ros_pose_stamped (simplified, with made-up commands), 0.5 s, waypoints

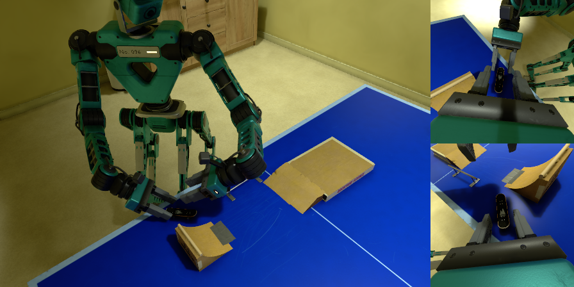R 535 180 793, 0 82 -57, 100 0 -1, 48. L 540 251 888, 0 -82 -57, -100 0 0, 48. Camera 1070 435 1540, -74 -14 -66, -14 99 -5
right_pose: {position: {x: 0.5350, y: 0.1795, z: 0.7931}, orientation: {x: -0.627, y: -0.625, z: -0.327, w: 0.330}}
right_gripper: {position: 0.0480}
left_pose: {position: {x: 0.5398, y: 0.2510, z: 0.8879}, orientation: {x: 0.626, y: -0.628, z: 0.326, w: 0.326}}
left_gripper: {position: 0.0485}

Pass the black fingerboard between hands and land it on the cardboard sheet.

right_pose: {position: {x: 0.5357, y: 0.1847, z: 0.7821}, orientation: {x: -0.628, y: -0.625, z: -0.327, w: 0.329}}
left_pose: {position: {x: 0.5399, y: 0.2512, z: 0.8876}, orientation: {x: 0.628, y: -0.627, z: 0.326, w: 0.326}}
left_gripper: {position: 0.0477}
